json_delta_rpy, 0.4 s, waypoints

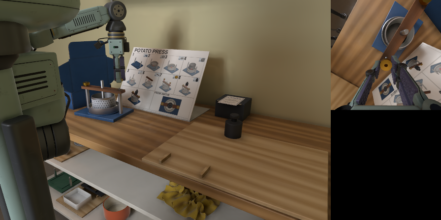R 708 139 170, 0 -1 -100, 86 51 0, 27. Base. Camera -60 -438 356, 85 41 -33, 43 -90 0

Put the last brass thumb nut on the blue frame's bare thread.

{"arm": {"position": {"x": 0.2, "y": 2.2, "z": -7.0}, "rotation": {"roll": 0.3, "pitch": 0.0, "yaw": 0.4}, "grip": 0.14}, "base": {"forward": -0.2, "left": -0.1, "turn_left": 0.0}}
